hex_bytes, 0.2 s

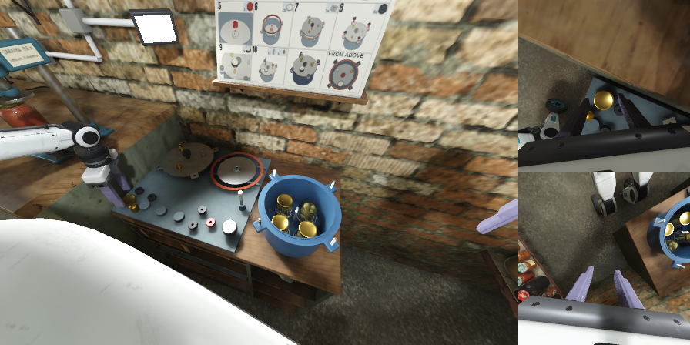R 412 278 115, 0 100 0, -57 0 82, 50. L -496 512 377, -12 99 -3, -24 0 97, 67. Base. Head 25 46. Camera 565, 0 72 69, 100 0 0

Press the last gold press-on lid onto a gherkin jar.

8008008008008008009C77E37F28B2800800800790800800800800800
